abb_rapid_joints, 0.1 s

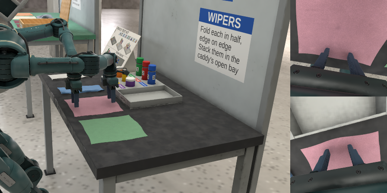R joints 89 7 -99 65 -90 79 -120, 548 -6 889, 7 0 -100, -2 -100 0, 50. L joints 101 12 -112 108 -86 69 -88, 361 -3 886, 1 1 -100, -2 -100 -1, 50. Torso joints 377. Base. Camera -10 -1517 1500, 42 84 -35, 90 -43 5
T_ROB_R: MoveAbsJ [88.9,6.9,-99.4,65.0,-90.2,78.8,-120.3], vmax, fine, tool0;
T_ROB_R: g_MoveTo 49.7;
T_ROB_L: MoveAbsJ [101.2,12.0,-112.0,107.9,-85.7,68.5,-88.3], vmax, fine, tool0;
T_ROB_L: g_MoveTo 50.4;
Set_torso [376.6];
Set_base [0.0,0.0,0.0];

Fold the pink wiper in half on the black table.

T_ROB_R: MoveAbsJ [87.7,6.7,-100.0,64.5,-90.9,77.5,-120.4], vmax, fine, tool0;
T_ROB_L: MoveAbsJ [100.0,11.6,-112.9,107.5,-87.0,67.7,-88.0], vmax, fine, tool0;
Set_base [0.0,0.2,0.0];
